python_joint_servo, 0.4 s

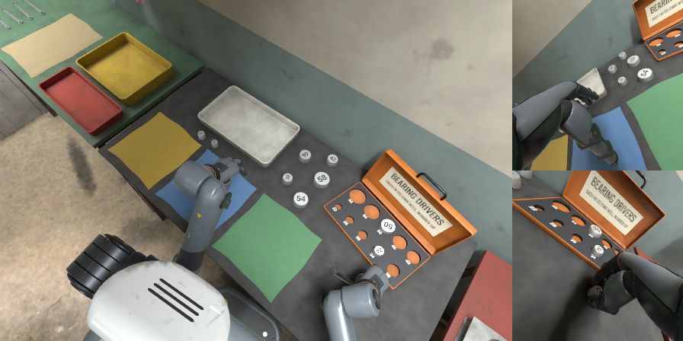R joints -16 44 -25 132 -3 -77 65, 426 -278 26, 0 0 -100, 92 -40 0, 19, tips 17 29 124, 25 64 125, 6 64 125, -13 40 67. L joints -3 -9 -15 144 -16 -105 2, 420 200 173, 0 0 -100, -100 0 0, 96, tips 17 13 122, 29 -106 123, 6 -107 125, -18 -107 121. Torso joints 658. Base. Camera 133 -75 977, 40 26 -88, 54 -84 0
right.servo_j([-0.281, 0.774, -0.431, 2.304, -0.044, -1.339, 1.140])
right.gripper.move(0.019)
right.move_thumb(0.017, 0.029, 0.124)
right.move_index(0.025, 0.064, 0.125)
right.move_middle(0.006, 0.064, 0.125)
right.move_ring(-0.013, 0.040, 0.067)
left.servo_j([-0.059, -0.149, -0.270, 2.508, -0.285, -1.832, 0.027])
left.gripper.move(0.096)
left.move_thumb(0.017, 0.013, 0.122)
left.move_index(0.029, -0.106, 0.123)
left.move_middle(0.006, -0.107, 0.125)
left.move_ring(-0.018, -0.107, 0.121)
torso.move(0.658)
base.move(0.000, 0.000, 0.000)

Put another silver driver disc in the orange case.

right.gripper.move(0.000)
right.move_thumb(0.019, 0.044, 0.119)
right.move_index(0.025, 0.057, 0.123)
right.move_middle(0.006, 0.057, 0.123)
right.move_ring(-0.013, 0.040, 0.064)
